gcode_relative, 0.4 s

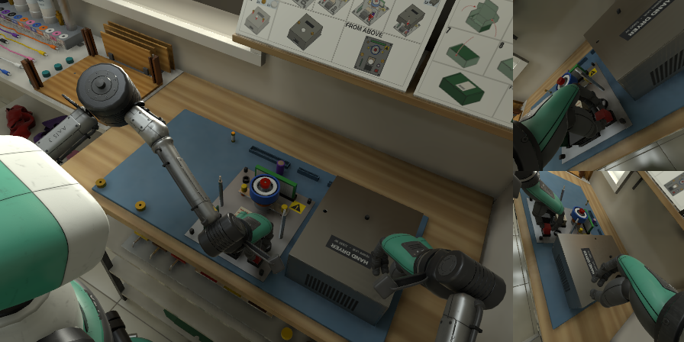R 577 -271 169, 0 0 -100, 49 87 0, 11, tips 15 34 125, 24 60 126, 6 60 125, -10 40 66, -21 39 59. L 468 -38 56, 0 2 -100, -95 -31 0, 15, tips 14 -32 124, 23 -62 125, 6 -62 125, -10 -43 56, -22 -42 51. Base. Camera 174 -356 811, 44 50 -75, 78 -63 4

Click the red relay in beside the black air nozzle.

T1 G91 G1 X0.0 Y0.0 Z0.0 A0.0 B0.0 C0.0 S11.2
T2 G91 G1 X-0.6 Y0.1 Z-4.5 A0.0 B0.0 C0.0 S0.5
